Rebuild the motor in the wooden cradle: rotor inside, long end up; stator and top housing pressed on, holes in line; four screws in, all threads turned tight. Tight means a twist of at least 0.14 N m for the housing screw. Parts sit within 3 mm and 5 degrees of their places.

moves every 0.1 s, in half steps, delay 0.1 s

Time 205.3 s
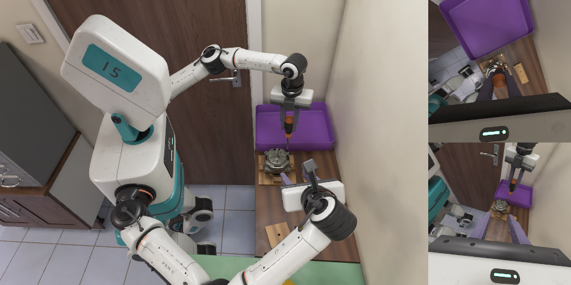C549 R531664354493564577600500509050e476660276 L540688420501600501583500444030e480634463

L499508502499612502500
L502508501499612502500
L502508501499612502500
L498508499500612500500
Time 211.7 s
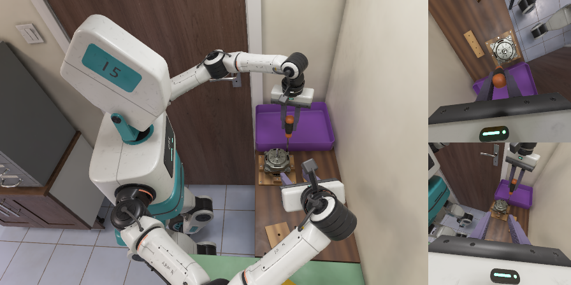C549 R531664354493564577600500509050e476660276 L541689421501600501408500539030e482639464

L500500500500496500500
hold
hold
hold
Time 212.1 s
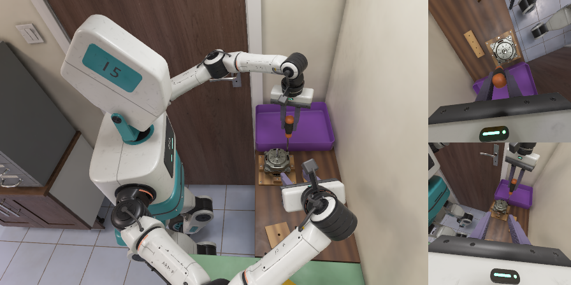C549 R531664354493564577600500508050e476660276 L541689421501600501407500537031e482639464

hold
L500492500
L500484504499496502500
L488480519499484502500
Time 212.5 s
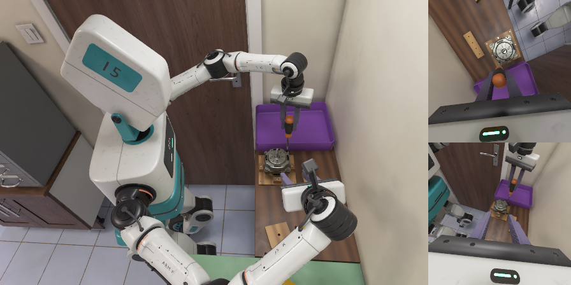C549 R531664354493564577600500509050e476660276 L541688421500600501408500538031e481638463

L470484530500470500500
L456492531500462500500
L451498523499462502500
L446500510499462502500
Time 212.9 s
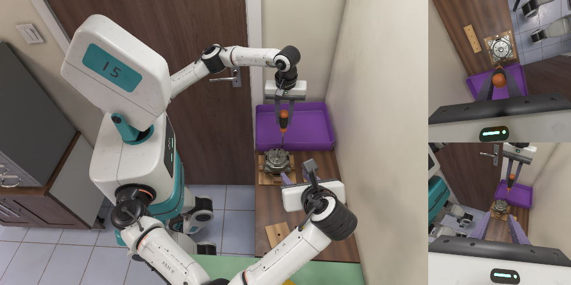C549 R531664354493563577600500509050e476660276 L534685427501600500401501516031e478637475

L442500499500462500500
L445502487500462500500
L455506479499458502500
L473506482499436502500
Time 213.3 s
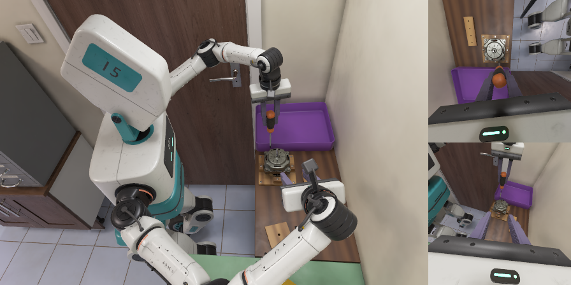C549 R531664354493563577600500509050e476660276 L522685426501600500401501487031e475636481

L490502493499412502500
L500500500499400502500e494482498
L501500498500396500500
L497498497501396498500
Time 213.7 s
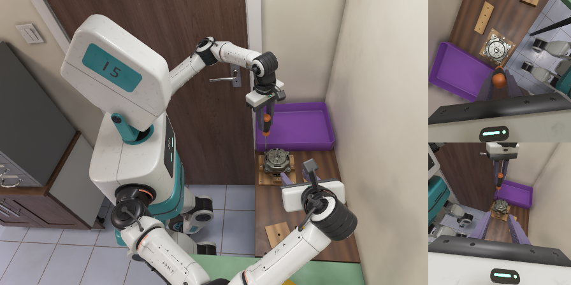C549 R531664354493564577600500509050e476659276 L520686424500600500430500428031e474633481

L499498497500398500500
L501500498500398500500
L501500498500398500500
L500498496501398498500
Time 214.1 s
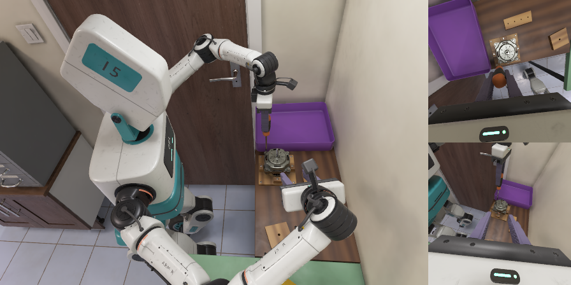C549 R531664354493564577600500509050e476659276 L520686423500600500502500400031e473631480

L501500498500398500500e492478494
L501500498500398500500
L503498499500404500500
L502500501500440500500
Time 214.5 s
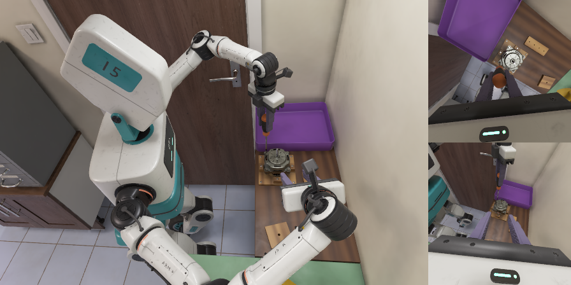C549 R531664354493564577600500509050e476659276 L520686423500600500571500430031e471626479

L500500500
hold
hold
L498502499
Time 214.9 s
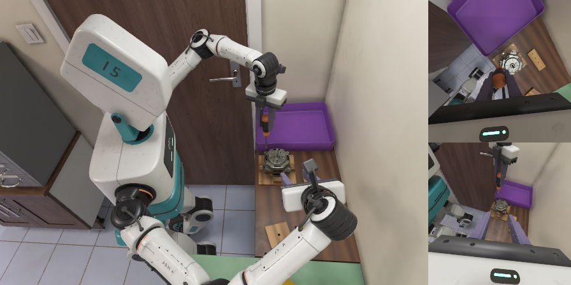C549 R531664354493564577600500509050e476659276 L520686423500600500582500443031e471626479

L499504497
L499508497
L496512498501506498500
L496510500501546498500
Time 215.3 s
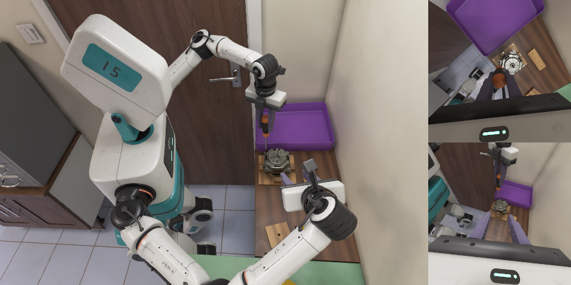C549 R531664354493564577600500509050e476659276 L519688422500600500581500441031e471627479

L498506504500588500500
L501506503501606503500
L501506503501610503500
L502506505499612502500
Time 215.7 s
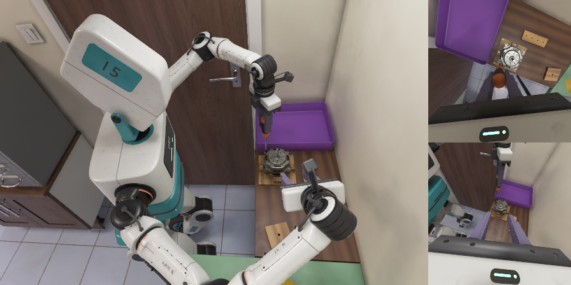C549 R531664354493564577600500509050e476659276 L519688423500600501521501402031e472631480

L503506503499612502500
L499506502500610500500e504512502
L501506503500610500500
L501506503500610500500
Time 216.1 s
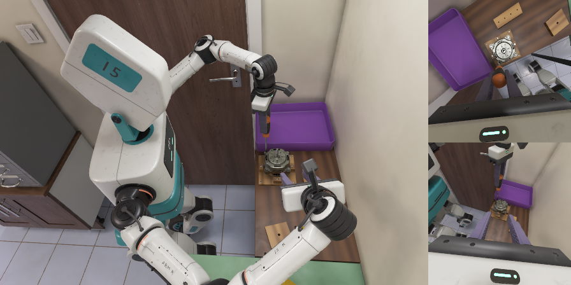C549 R531664354493564577600500509050e476660276 L519688423500600501441501419031e473634481

L503506503499610502500
L501506503500612500500
L503506499502612501500
L503506499502610501500
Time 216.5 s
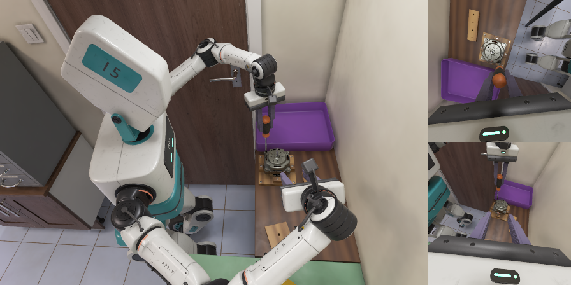C549 R531664354493564577600500509050e476660276 L520688423501600501400501490031e475638481

L504506500501610503500e505512498
L504506502499612502500
L502506501499610502500e500500500
L500506500500610500500e498492499
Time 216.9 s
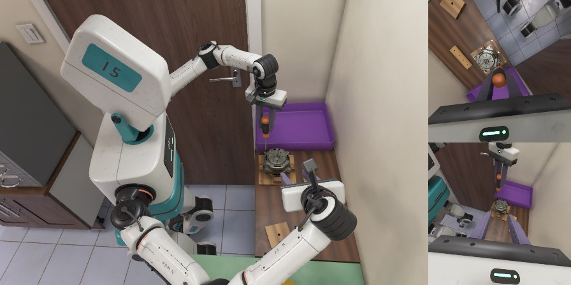C549 R531664354493564577600500509050e476660276 L520688423500600500426500567031e476639481

L502506496502610501500
L502506496502610501500
L503506497501612503500e503506497
L500506500499612502500e497492501
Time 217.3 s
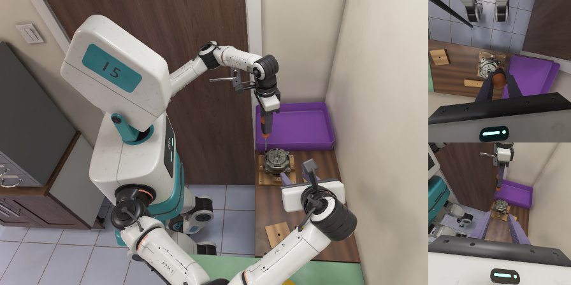C549 R531664354493564577600500509050e476659276 L521688423500600500500500600031e476639480

L498506499500602500500
L498506499500564500500
L501506498502524501500
hold
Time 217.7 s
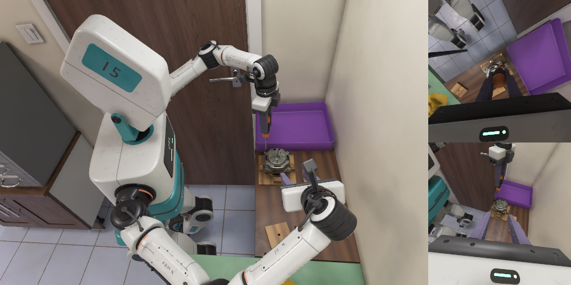C549 R531664354493564577600500509050e476660276 L520688423500600500548499588031e476639480

hold
L500496500500496500500
L500488500500486500500
L499488502500448500500
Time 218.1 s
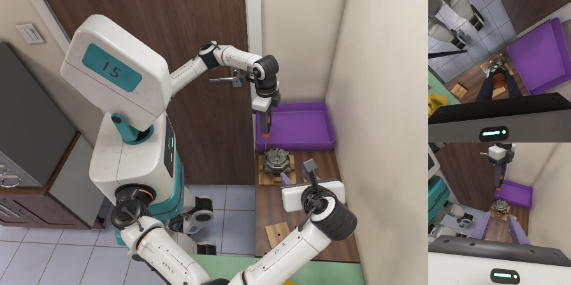C549 R531664354493564577600500509050e476660276 L520687422500600501544499590031e476638480

L501494503500410500500e493482501
L501498503500394500500
L498498504498392499500
L498500504498390499500
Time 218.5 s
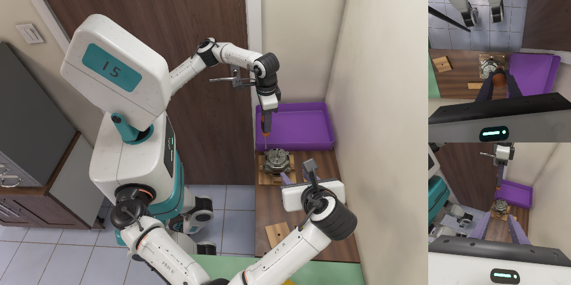C549 R531664354493564577600500509050e476659276 L520686423500600501471499596031e475635480

L500500500500390500500
L499500502500390500500e492482499
L499498502500390500500
L497498503498392499500
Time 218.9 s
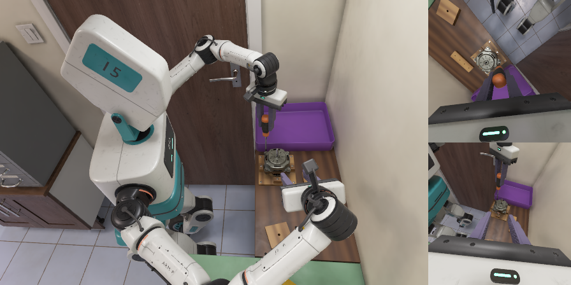C549 R531664354493564577600500508050e476660276 L520686424500600501409500542031e473632480

L498500499500392500500
L496500498501390498500e490478498
L497500497501390498500
L498498499500390500500
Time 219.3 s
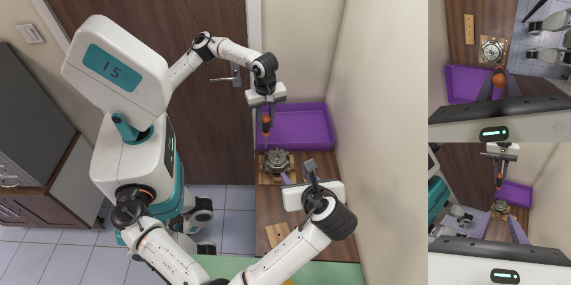C549 R531664354493564577600500509050e476660276 L520686423500600501408501461031e471628480

L497500501498390499500
L497500497501390498500e488478497
L499498497500390500500
L501498498500392500500
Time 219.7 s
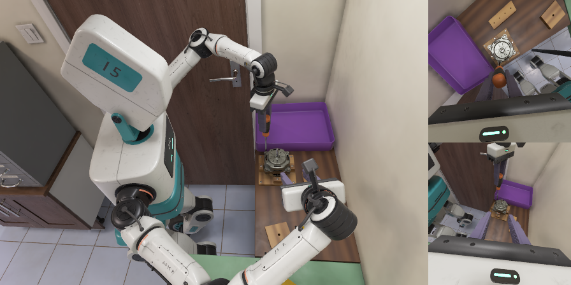C549 R531664354493564577600500509050e476659276 L519686423500600501467501405031e469624479

L500500500498392499500e488476493
L499500497501390498500
L500498496501390498500
L502500496500390500500
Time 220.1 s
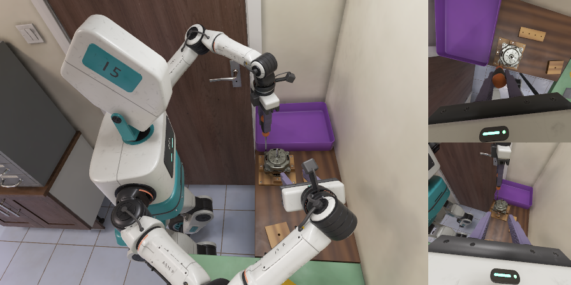C549 R531664354493564577600500509050e476660276 L519686422501600501548500412031e467619477

L501502498500396500500
L503508499500420500500
L502514501500458500500
L500512500500522500500
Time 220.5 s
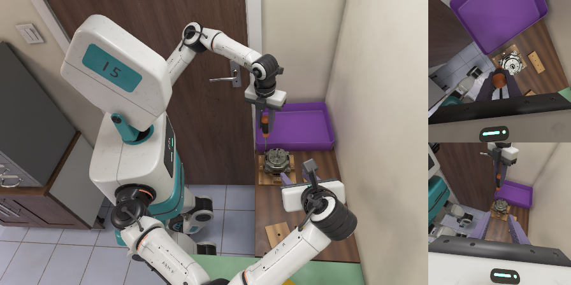C549 R531664354493564577600500509050e476660276 L520688422500600500588500453031e466617475

L497506501500580500500e506514511
L497506503500606500500
L500506504499612502500
L500506504499612502500
